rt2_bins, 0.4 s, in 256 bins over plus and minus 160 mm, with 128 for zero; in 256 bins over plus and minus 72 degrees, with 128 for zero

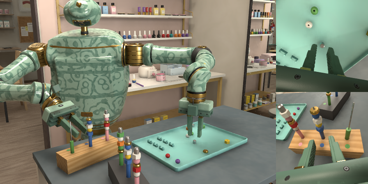R 593 106 90, 39 77 -50, 89 -45 1, 30. L 472 489 46, -1 0 -100, 39 92 0, 23. Base. Camera 1378 374 410, -97 -9 -23, -9 100 -1

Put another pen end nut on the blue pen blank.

0 128 128 128 128 128 128 186 128 128 117 128 128 128 201 128 128 128
